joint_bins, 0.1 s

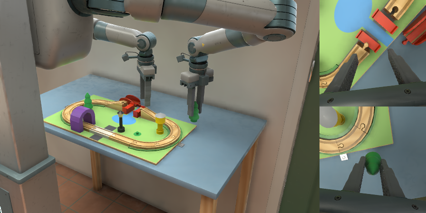R joints 79 54 -112 117 -112 66 0, 481 -297 108, 0 0 -100, 94 -35 0, 32. L joints 62 11 -91 93 62 -85 41, 518 -40 76, 0 0 -100, 67 74 0, 67. Torso joints 867. Base. Camera -573 -768 678, 77 46 -43, 52 -85 2

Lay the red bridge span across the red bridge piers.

129 124 129 137 127 133 139 1 124 131 134 128 126 126 153 134 128 128 128 128
